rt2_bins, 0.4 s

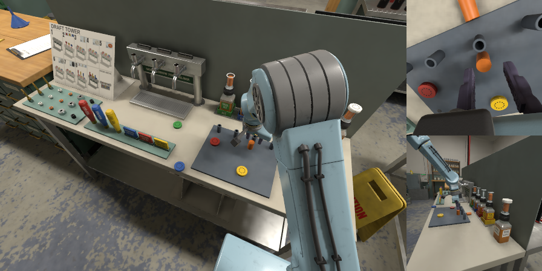R 522 249 894, 19 -3 -98, -13 -99 0, 37. Base. Camera 10 216 1472, 59 26 -77, 41 -91 0

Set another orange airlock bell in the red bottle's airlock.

0 128 128 124 128 128 128 123 128 128 128
